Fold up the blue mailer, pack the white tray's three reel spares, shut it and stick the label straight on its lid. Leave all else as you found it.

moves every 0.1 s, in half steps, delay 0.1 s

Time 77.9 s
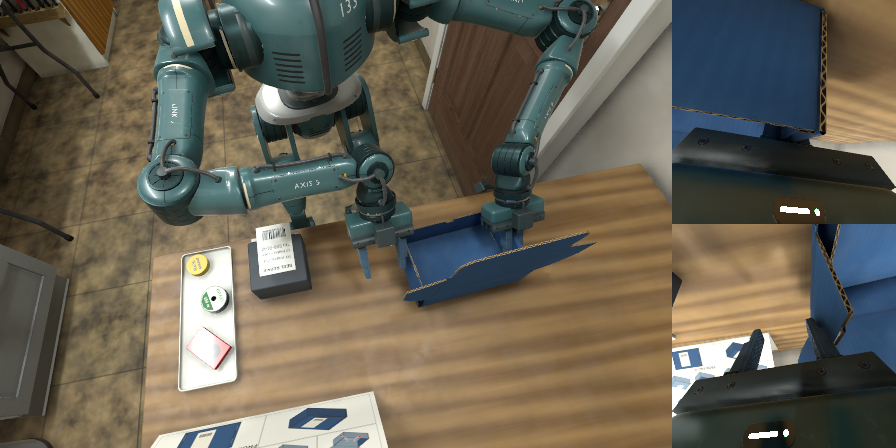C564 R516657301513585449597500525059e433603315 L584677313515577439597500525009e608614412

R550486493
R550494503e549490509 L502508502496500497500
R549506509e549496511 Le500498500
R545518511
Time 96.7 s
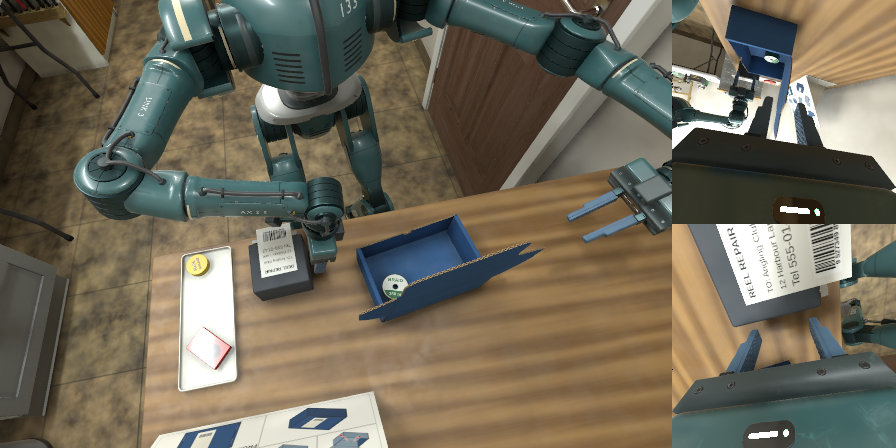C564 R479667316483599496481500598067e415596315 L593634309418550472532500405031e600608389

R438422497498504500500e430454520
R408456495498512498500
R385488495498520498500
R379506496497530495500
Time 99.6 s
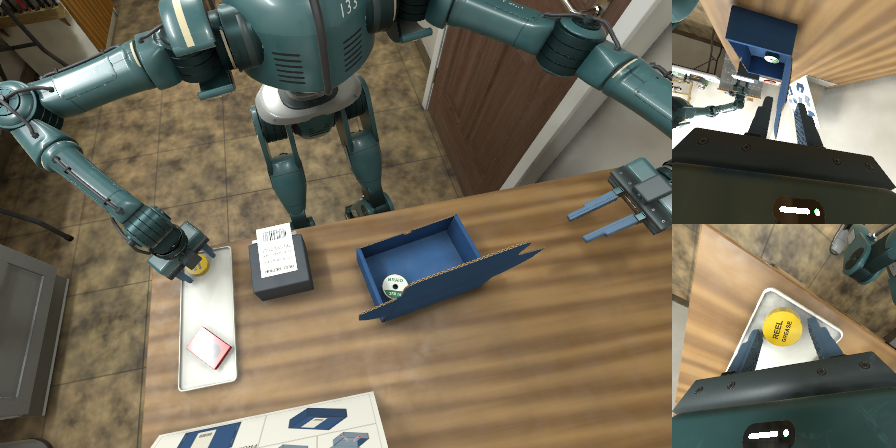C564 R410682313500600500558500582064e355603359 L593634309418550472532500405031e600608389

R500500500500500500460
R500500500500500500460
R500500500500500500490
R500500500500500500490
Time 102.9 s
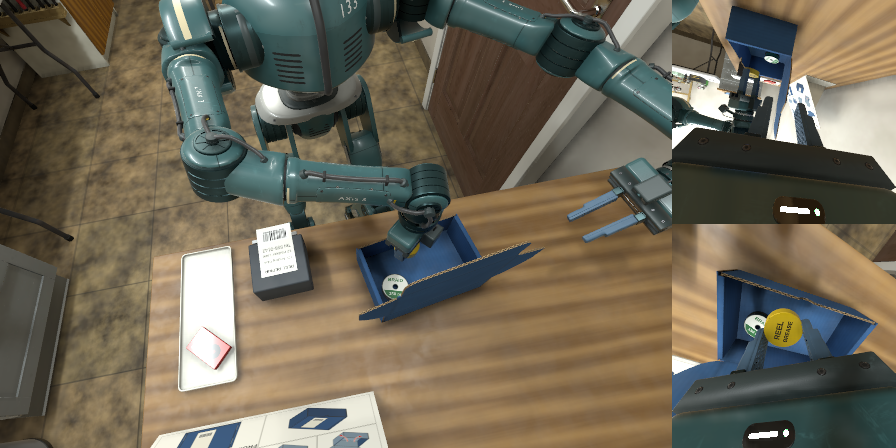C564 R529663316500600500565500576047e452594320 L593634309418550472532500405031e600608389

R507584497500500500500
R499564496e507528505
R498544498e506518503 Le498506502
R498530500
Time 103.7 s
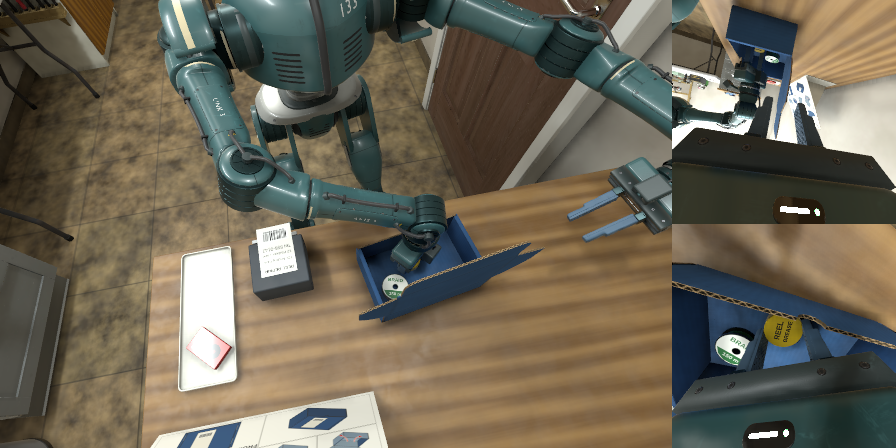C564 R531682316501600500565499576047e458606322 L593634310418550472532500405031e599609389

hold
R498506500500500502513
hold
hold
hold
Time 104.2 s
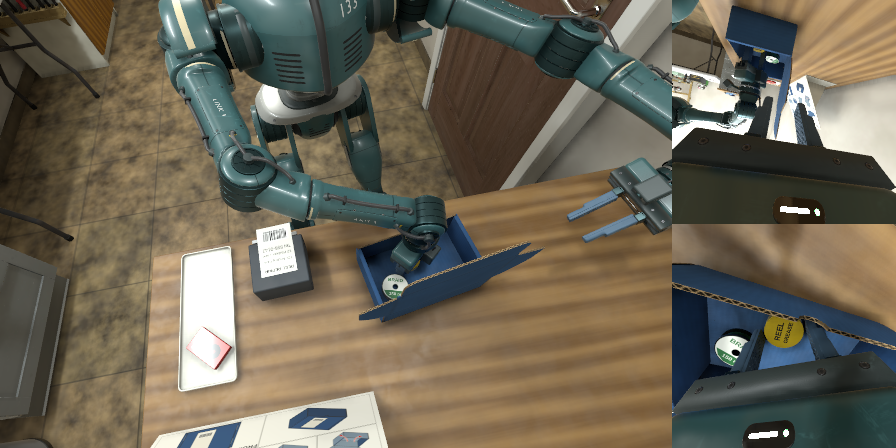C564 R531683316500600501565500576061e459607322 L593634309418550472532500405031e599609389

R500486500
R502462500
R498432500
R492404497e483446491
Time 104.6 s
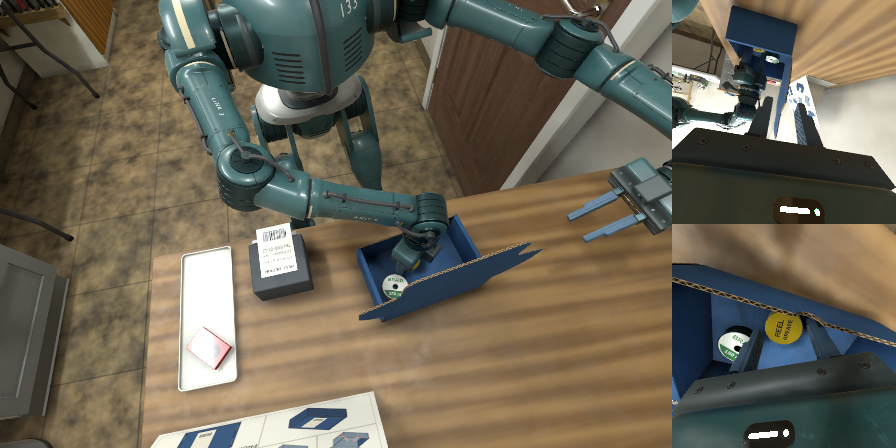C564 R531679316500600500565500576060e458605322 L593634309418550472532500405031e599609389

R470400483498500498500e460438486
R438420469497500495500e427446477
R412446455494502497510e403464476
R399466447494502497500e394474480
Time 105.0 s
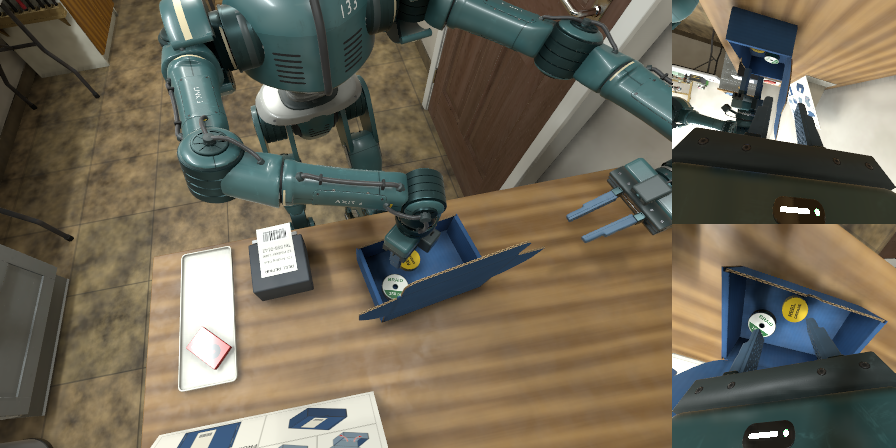C564 R524659312501600498565500576060e448593318 L593634310418550472532500405031e599609389

R391480446496500497500e393488486
R391484446498498500500e396492495
R391486446500498502500e407490502
R391490446503496505500
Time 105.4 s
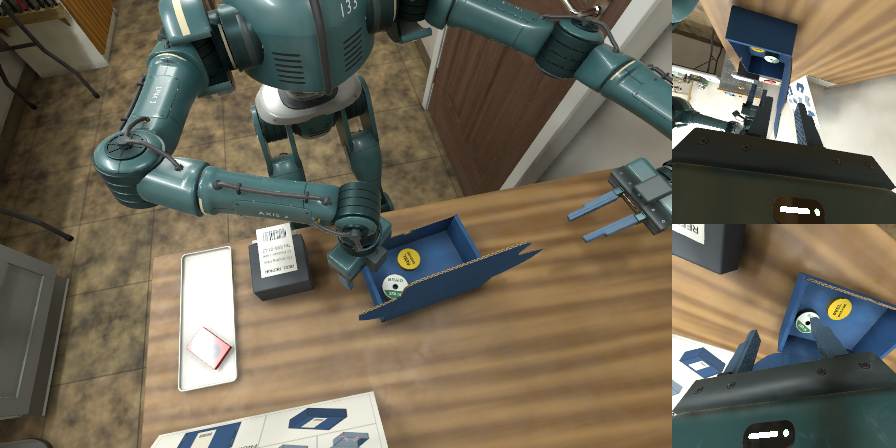C564 R500653300504600495565502576070e424589315 L593634309418550472532500405031e599609389

R388498447505496509500
R386504451506494511500
R388508453510492512500e446506512
R387512455512492514500e454504513
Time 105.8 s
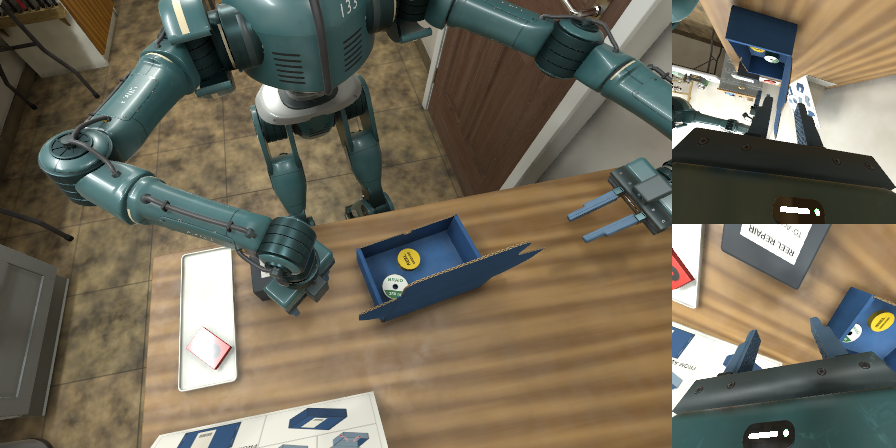C564 R476652288499600498562503578070e407589317 L593634309418550472532500405031e599609389

R387514455512492514500e464506511
R387516457514492516500e475508508
R387516459512492514500e475510508
R387516459509494509500e473514508
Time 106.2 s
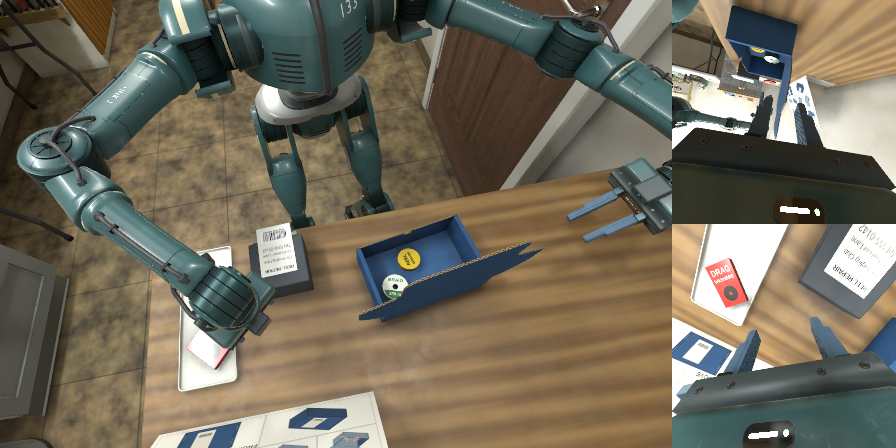C564 R451655277488599507557501582070e398591320 L593634309418550472532500405031e599609389

R392524462505496507500e472514510
R408538468e477520507
R436546479e483520506
R469546493
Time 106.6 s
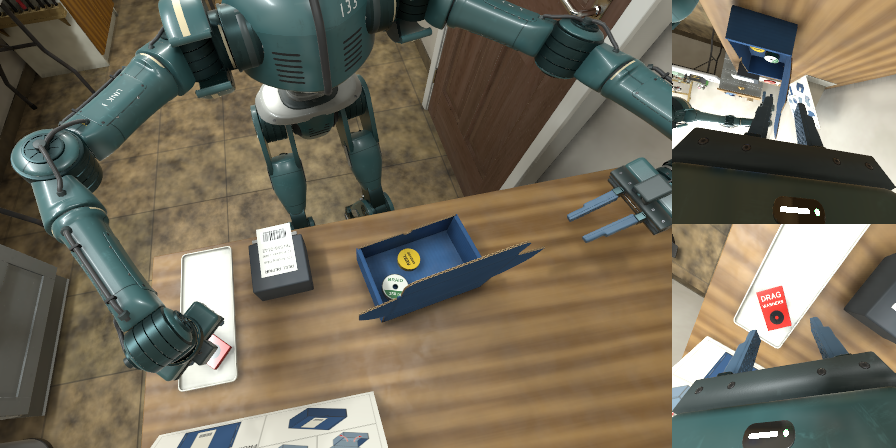C564 R427661269483598512554499584070e392594322 L593634310418550472532500405031e599609389

R490534501
R500516500
hold
hold
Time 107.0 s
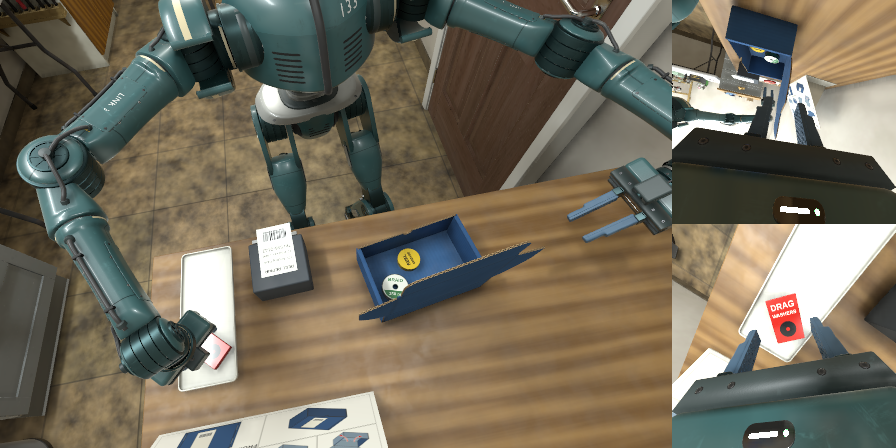C564 R423668268483598511554500584070e391597322 L593634310418550472532500405031e599609389

hold
hold
R500516502
R497534504
R497546506500498500500
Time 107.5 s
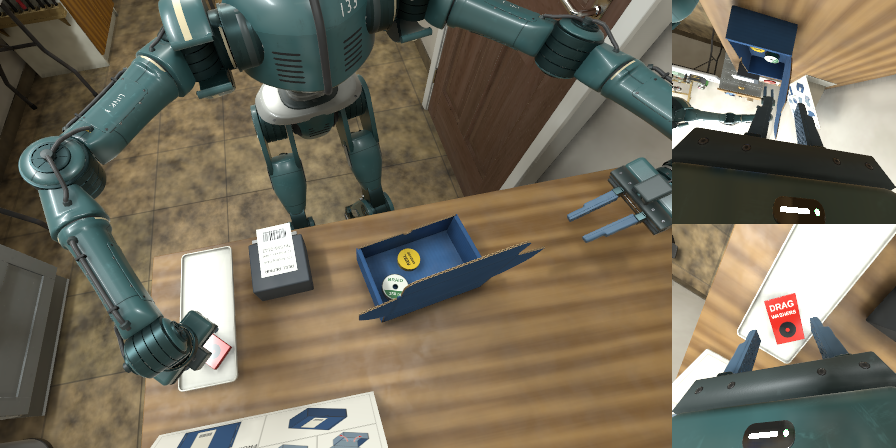C564 R423671268483598511554500584070e391598322 L593634310418550472532500405031e599609389

R497548506
R497542504500498500500
R497532504500498502500
R498518502
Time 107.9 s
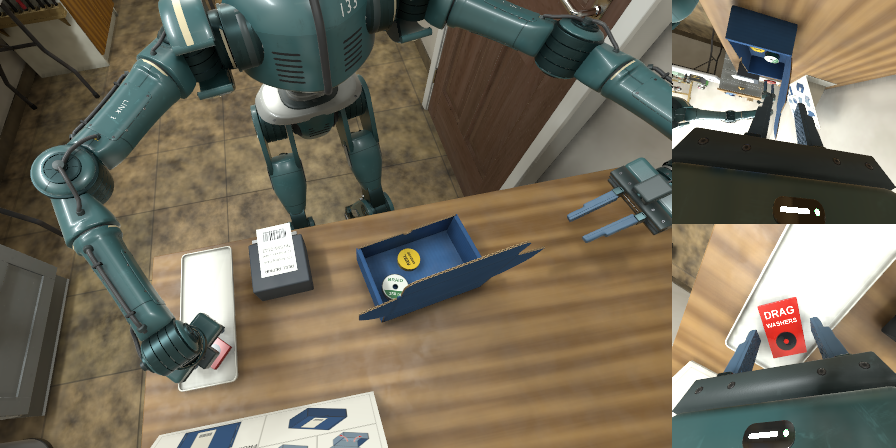C564 R423681269483598511553500585070e391602322 L593634309418550472532500405031e599609389

hold
R500500500
R500500500500500498460
R500500500500500498460
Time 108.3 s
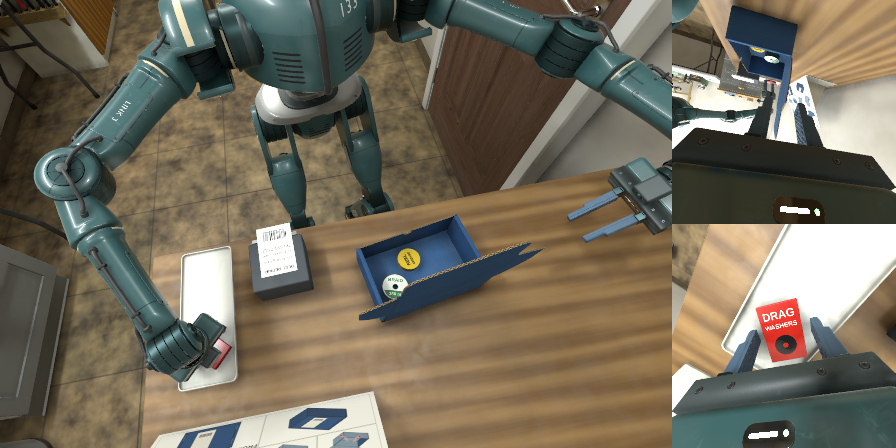C564 R423682269482598511552500585070e392603322 L593634310418550472532500405031e599609389

R500500500500500500460
R500500500500500500460
R500500500500500500490
R500500500500500500490
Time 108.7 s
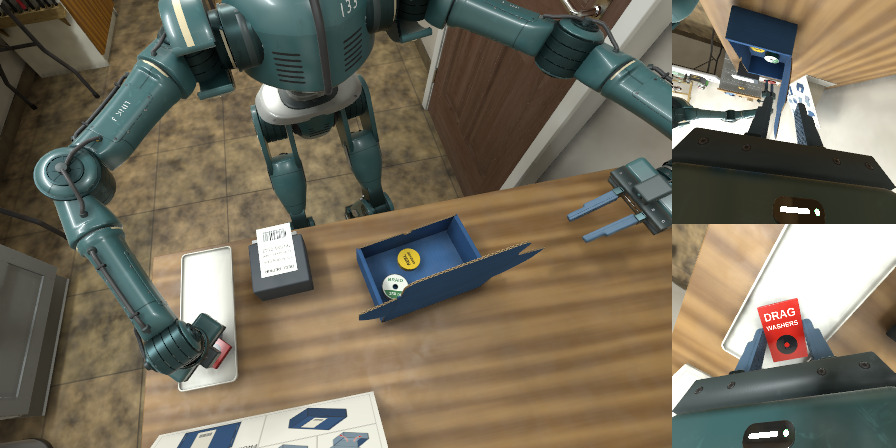C564 R423682269483598511552500585050e391603322 L593634310418550472532500405031e599609389

R500500500500500500490
R500500500500500500490
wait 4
R500476500
R504450501498502500500e490472503
R521430505493510491500e480466509
R545422513489520480500e467466519
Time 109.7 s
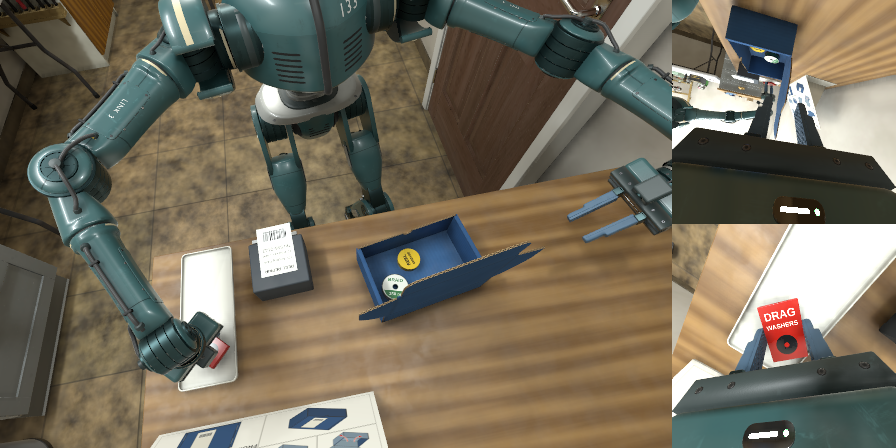C564 R423677269483598510553500585050e390601322 L593634309418550472532500405031e599609389

R570432518484532469500
R594450522482542459500
R605462526483548453500
R609464528487552450500e469502522
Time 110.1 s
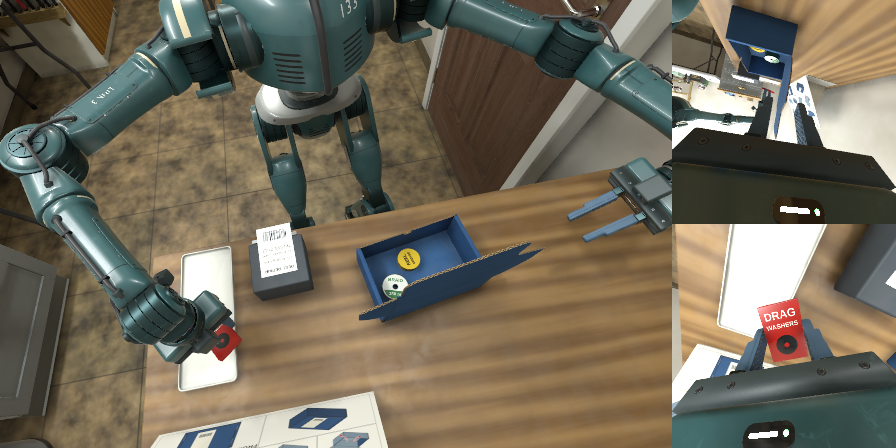C564 R438662273506600500571496571049e382596327 L593634310418550472532500405031e599609389

R609468530493552448500e477500517
R608474532497552449500
R608482536503552450500
R610486538511550451500
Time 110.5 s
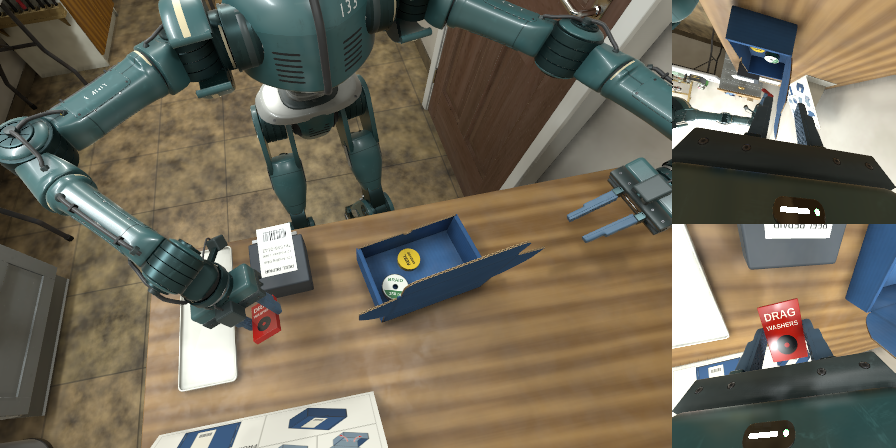C564 R462655280540591485587469539049e377596331 L593634310418550472532500405031e599609389

R609490542517548456500
R611494545522546463500e536508473
R611496545529544468500e556502464
R609496544534542475500e569506460
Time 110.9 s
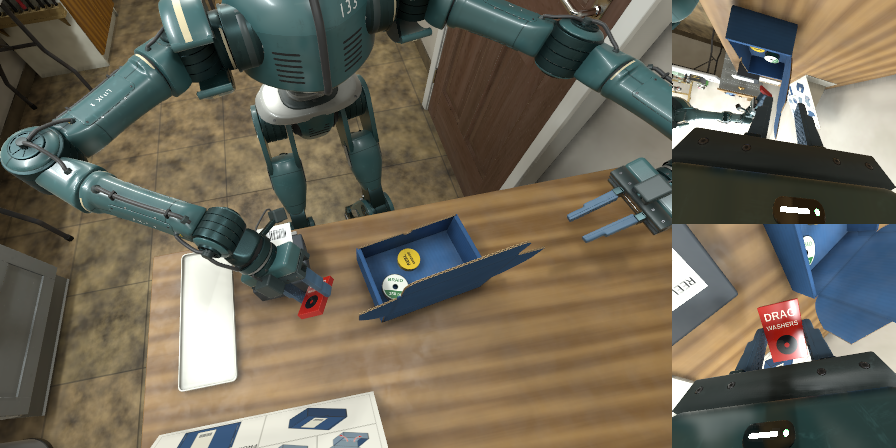C564 R486652290560577476579439501049e382599327 L593634309418550472532500405031e599609389

R607494544537540483500
R607498542542540490500
R610504538545542498500
R610510536544542506500e630498471
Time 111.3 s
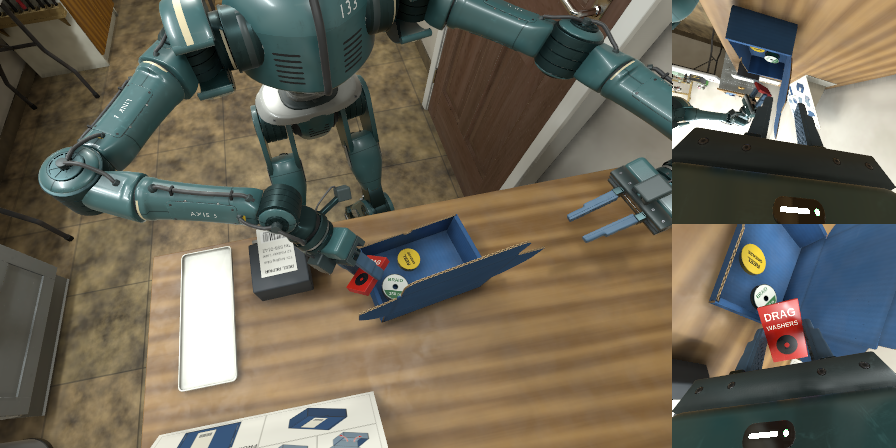C564 R510651300562575479564435459049e400601318 L593634310418550472532500405031e599609389

R610518534544540515500e644494483
R607524530543538521500e652498498
R599538527541536526500
R589552525536532530500
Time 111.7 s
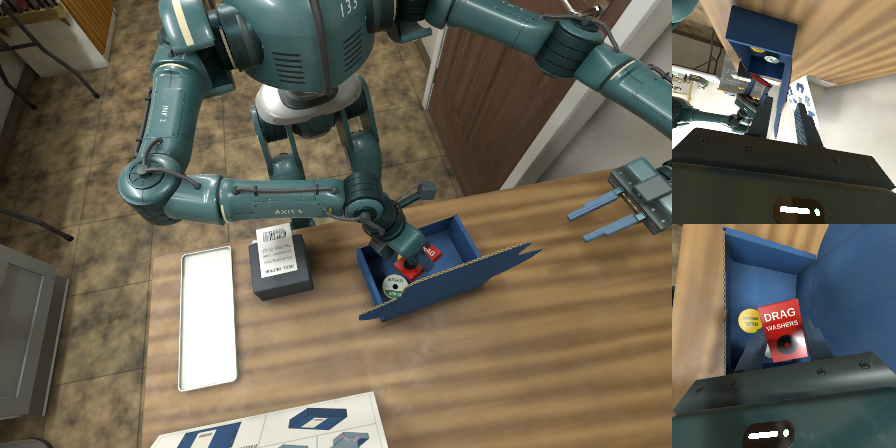C564 R534655308548587489551463423049e432601315 L593634310418550472532500405031e599609389

R562568519532530531500
R533582509526526532500
R514576504517518523500
R506560503507508509500
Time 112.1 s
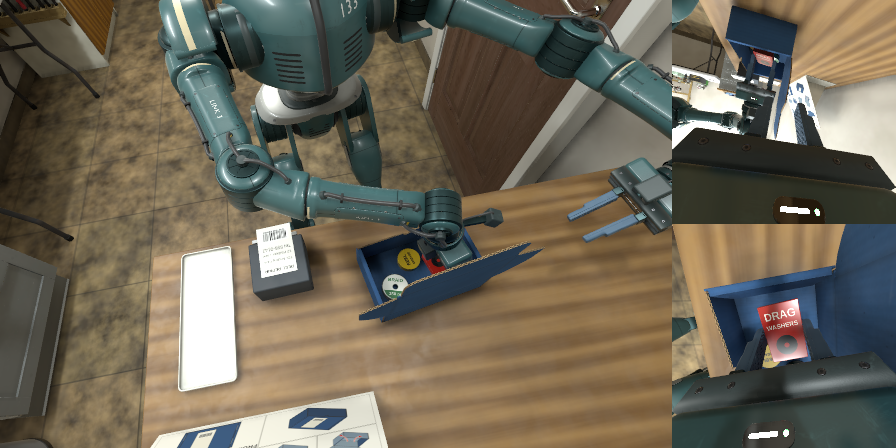C564 R548670312524597504536495407050e461608324 L593634310418550472532500405031e599609389

R502544500
R502532500
R502522498
R500512498
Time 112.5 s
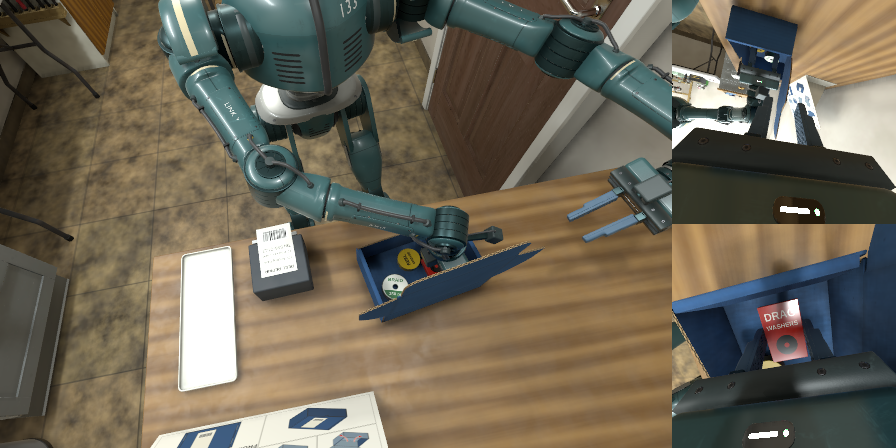C564 R549681313520598507533500406050e466614328 L593634309418550472532500405031e599609389

R498506500
hold
hold
R500504500500500502511
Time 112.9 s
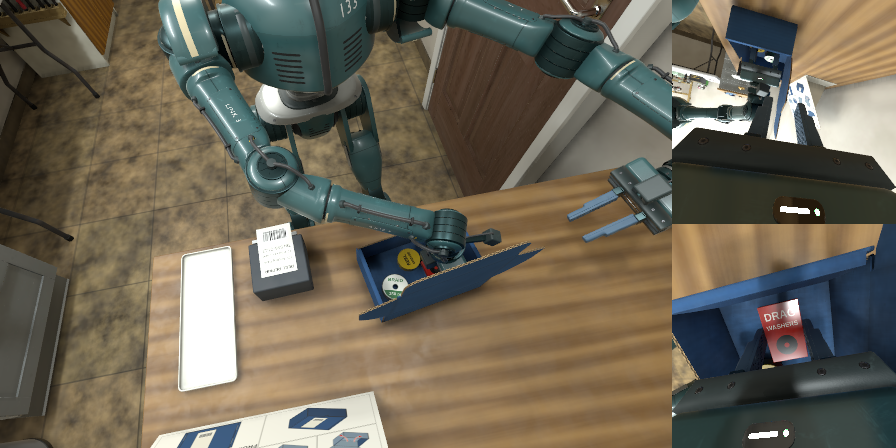C564 R550682313520598507533499406050e466615328 L593634310418550472532500405031e599609389

hold
hold
R500498500
R498490500
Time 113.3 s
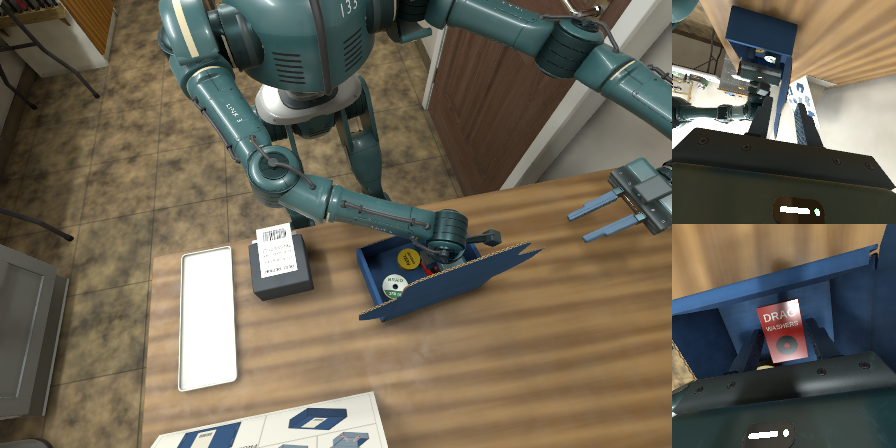C564 R550683313520598507533500406061e467615328 L593634309418550472532500405031e599609389

R498470500e497478492
R496446497e492462487
R490422497
R480408501
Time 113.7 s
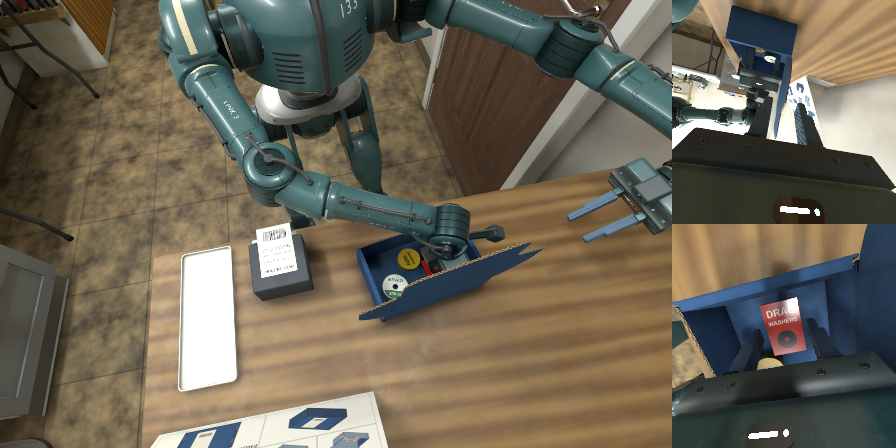C564 R549676312520598506533499406061e466611327 L593634309418550472532500405031e599609389

R458412512
R435428513503500492469
R414452495507500477500
R404468476512502457500e328520463 L492498497
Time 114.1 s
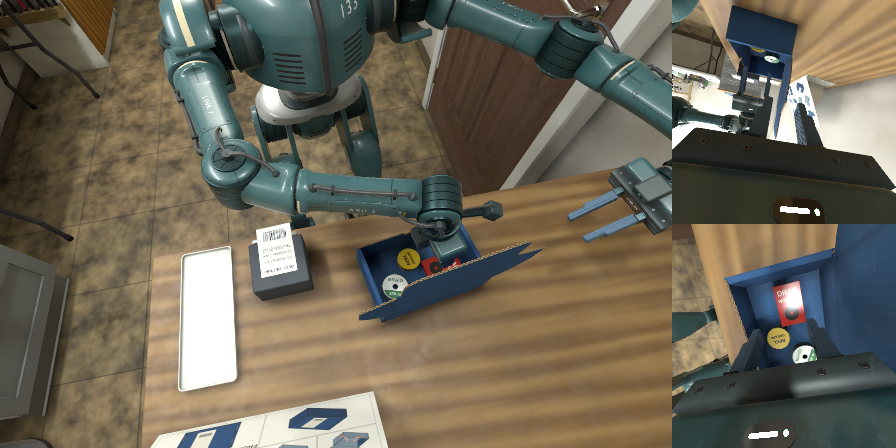C564 R540658314522597506533499406060e452601319 L593634310418550472532500405031e599609389

R407474462519504438500e308550486 L475490488
R410472452523506429500e312572515 L462484482500498500500
R407472444520512432500 L451480477
R408472440516516444500 L445478474
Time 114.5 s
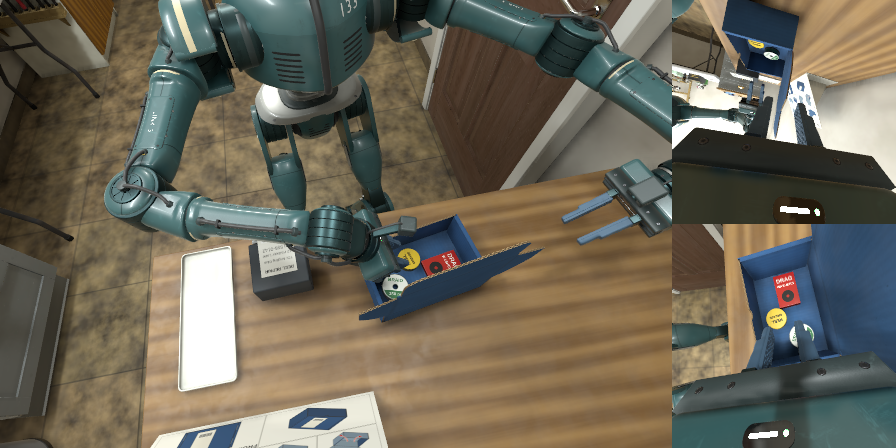C564 R519650306561578517529498404030e413611316 L588632307418550472532500405031e600609390

R408472438512518459500 L441478473
R415472435508516473500 L439484473e495496493
R426474424504512484500 L437496473e493498491
R446478411503508494500 L437508475e493502493
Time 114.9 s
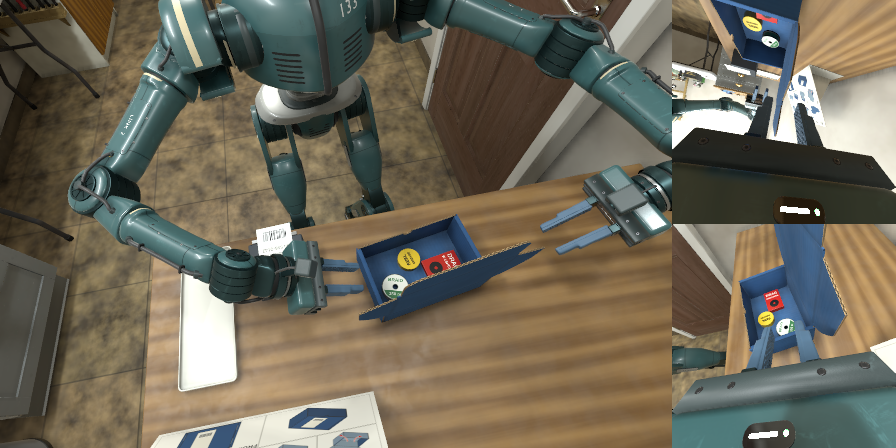C564 R500643292584552514517499401030e390620325 L575627301418550472533500406031e599608389

R478486400 L441522477e491512491
R510498404 L446528480
R536518433 L458526484
R550530463 L471520490
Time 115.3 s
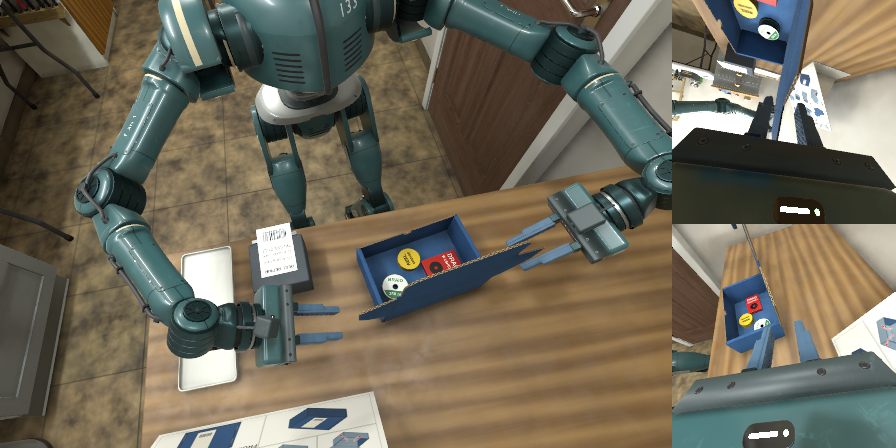C564 R494640272586550512513500401030e397619322 L562631296418550472533500406031e597611386

R554534492 L484508496498500500500
R549530511 L496502499
R542526514
R533520511 L502500500500500500469
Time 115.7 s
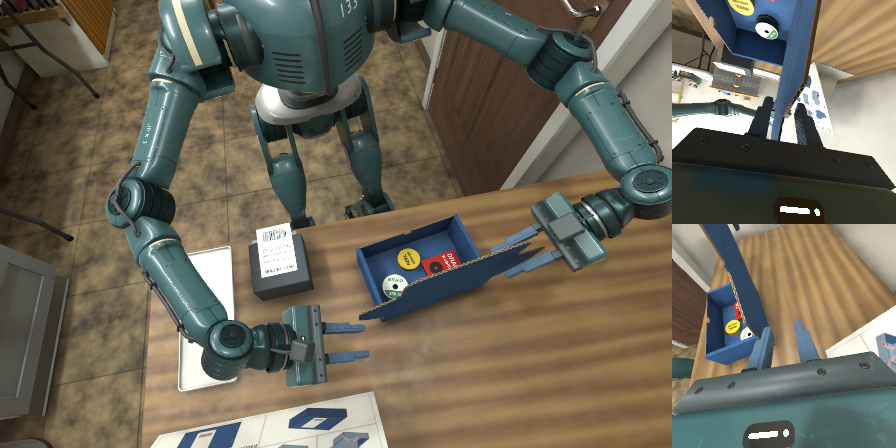C564 R505646268586550512513500401030e408622319 L558633295418550471533500406031e596612385

R516512504
L500500500
hold
hold
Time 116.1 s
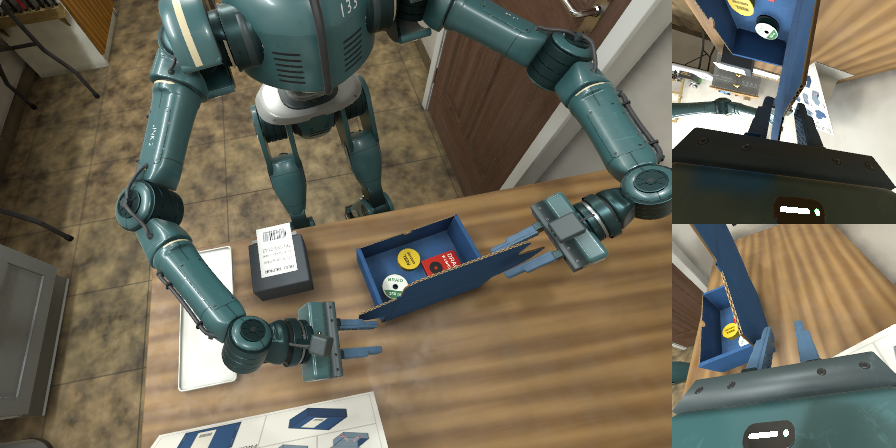C564 R509649270586550511513500401030e411623319 L558633295418550471533500406031e596612385

hold
hold
hold
hold
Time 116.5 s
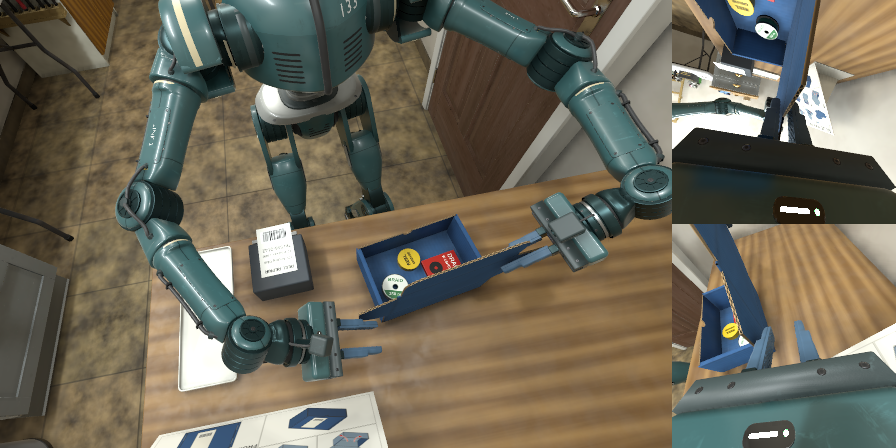C564 R509649270586550511513500401030e411623319 L558633295418550471533500406008e596612385

hold
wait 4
L500498500
L500498502
hold
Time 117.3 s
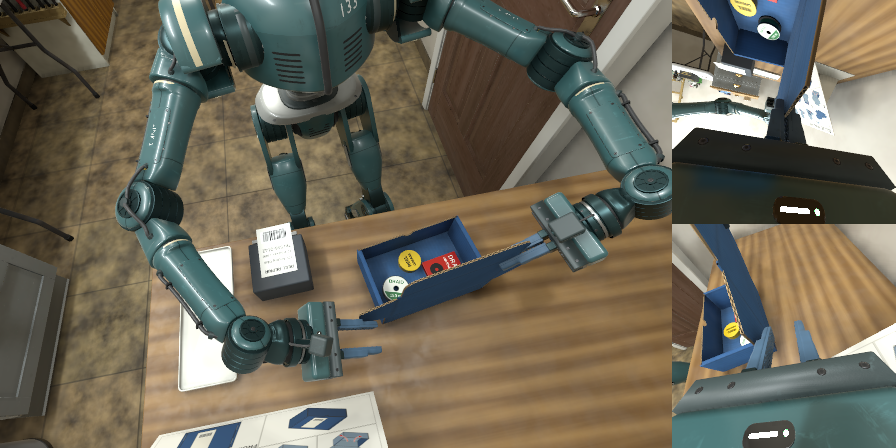C564 R509649270586550511513500401030e411623319 L558633295418550472533500405003e596612385

hold
R497500508
R492500515500500500510
R492500527e471496506
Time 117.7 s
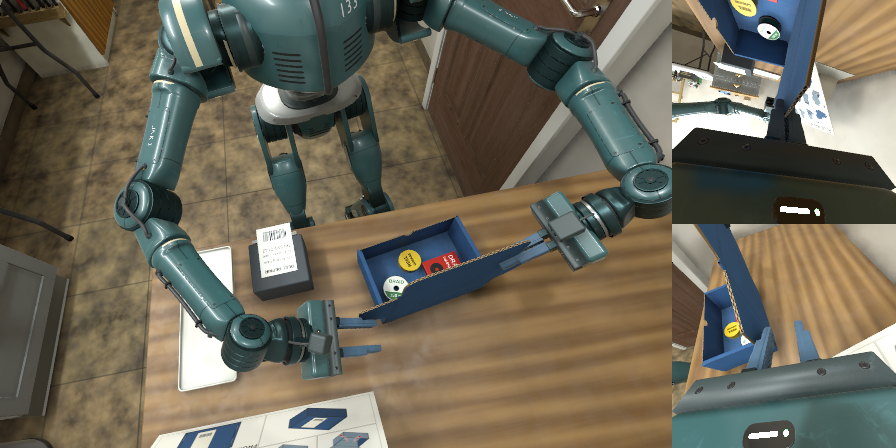C564 R509649271586550511513500401029e410623319 L558633295418550472533500405003e596612385

R496500538500498500500
R507500546500492500500
R519500547500488500505
R532500545500484500500
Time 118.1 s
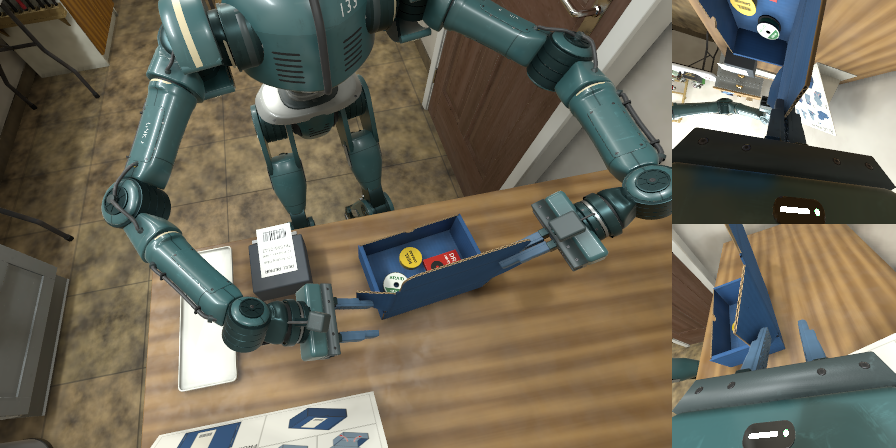C564 R509649279585550514516500401043e404623321 L558633296418550474531500405003e596612385

R541500540500480500500
R546500531502478500500
R547500521502480500484
R547498509
